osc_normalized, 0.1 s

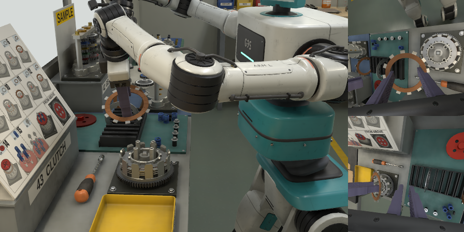R 462 -212 222, 8 37 -93, -19 -91 -38, 17. L 453 -52 181, -11 -44 -89, 3 90 -44, 65. Base. Camera 484 970 549, -14 -92 -37, -99 15 0

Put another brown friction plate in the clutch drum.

[-0.001, -0.042, -0.045, -0.110, 0.033, 0.000, 0.74, -0.036, 0.066, -0.028, 0.091, -0.027, -0.031, -0.06, 0.000, 0.000, 0.000]
